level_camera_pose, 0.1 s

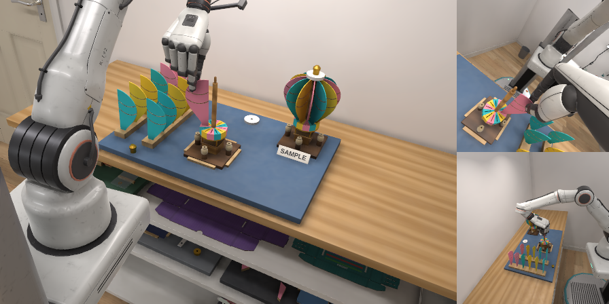R -71 517 1020, -2 100 -10, -30 -10 -95, 0, tips 21 58 176, 23 76 178, 9 64 89, -14 61 79, -31 59 72. Base. Camera 1613, 3 59 81, 100 -5 0
R482629505498600490470490405000t500500500i500500500m500500500r500500500l500500500 B500500500

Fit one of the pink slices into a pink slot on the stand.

R482631505498600491470491405000t501509498i502490496l501500500
